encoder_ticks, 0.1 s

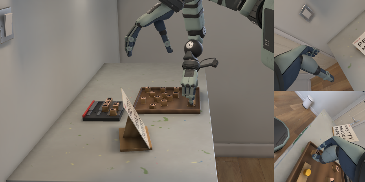R joints 121 19 -37 129 -58 -4 -106, 318 -265 39, 0 1 -100, 39 92 1, 5, tips 13 26 104, 13 52 105, 5 37 56, -8 34 50. L joints 157 33 38 108 50 -13 -21, 521 212 329, 0 0 -100, -100 0 0, 81, tips 13 10 103, 18 -89 104, 3 -89 105, -11 -90 102. Torso joints 725. Base. Camera 642 1304 540, -8 -96 -28, -100 9 -4
3429,2270,1624,3515,1383,2000,839,5,13,26,104,13,52,105,5,37,56,-8,34,50,3832,2421,2485,3282,2622,1895,1810,81,13,10,103,18,-89,104,3,-89,105,-11,-90,102,725,0,0,2048

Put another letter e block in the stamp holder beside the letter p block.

3471,2247,1608,3484,1382,1934,873,0,14,40,100,15,39,101,5,37,54,-8,34,48,3831,2420,2485,3281,2622,1895,1809,81,13,10,103,18,-89,104,3,-89,105,-11,-90,102,725,0,0,2048
